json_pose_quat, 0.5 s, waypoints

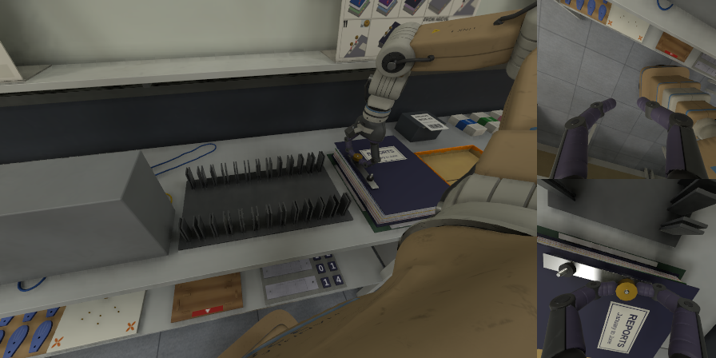R 313 -554 68, 0 0 -100, 98 -20 0, 21, tips 0 -19 130, 0 19 131. L 318 409 223, 0 0 -100, 0 -100 0, 30, tips 0 24 146, 0 -23 147. Base. Head -37 46. Camera 93 -49 480, 56 -41 -72, -60 -80 0
{"right": {"position": [0.313, -0.554, 0.068], "rotation": [0.002, -0.773, -0.634, -0.001], "gripper": 0.021, "thumb": [0.000, -0.019, 0.130], "index": [0.000, 0.019, 0.131]}, "left": {"position": [0.318, 0.409, 0.223], "rotation": [0.001, -1.000, 0.000, 0.001], "gripper": 0.030, "thumb": [0.000, 0.024, 0.146], "index": [0.000, -0.023, 0.147]}, "base": [0.000, 0.000, 0.000], "head": [-0.638, 0.801]}

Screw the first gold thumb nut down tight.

{"right": {"position": [0.314, -0.554, 0.068], "rotation": [0.000, -0.318, -0.948, -0.001], "gripper": 0.033, "thumb": [0.000, -0.025, 0.131], "index": [0.000, 0.025, 0.131]}, "head": [-0.636, 0.800]}
